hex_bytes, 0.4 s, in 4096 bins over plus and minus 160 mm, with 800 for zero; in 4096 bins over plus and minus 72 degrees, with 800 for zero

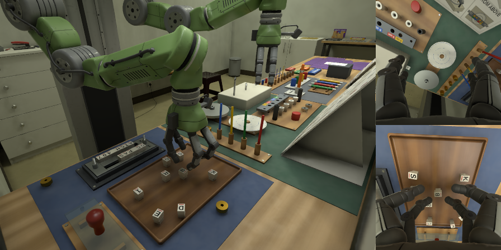R -9 313 434, 0 100 0, 77 1 -64, 46, tips 18 -31 131, 18 31 130, -18 21 147, -18 -21 147. L 242 177 698, 0 100 0, -25 0 -97, 126, tips 18 74 147, 18 -74 147, -18 -74 147, -18 74 147. Base. Camera 1172, -1 45 89, 100 3 0

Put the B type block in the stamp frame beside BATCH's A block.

7FD801812800800800A318008008008008008008008008008008008007FC7FE7FD800800800000800800800800800800800800800800800800800800800
